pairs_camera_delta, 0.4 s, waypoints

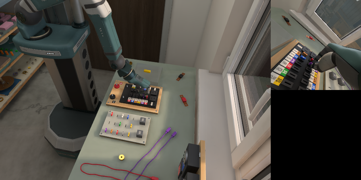R 44 24 1037, 9 71 70, 94 18 -29, 0, tips 14 38 124, 16 54 126, 7 44 68. Base. Camera 1533, -1 -68 -73

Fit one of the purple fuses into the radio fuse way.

position x=-1 y=-8 z=-8 rotation rx=+0.0 ry=+0.0 rz=+0.1 thumb thumb_x=+0 thumb_y=-2 thumb_z=+0 index index_x=+0 index_y=+2 index_z=+0 middle middle_x=+0 middle_y=+0 middle_z=-1 | base forward=+0 left=+0 turn_left=+0.0
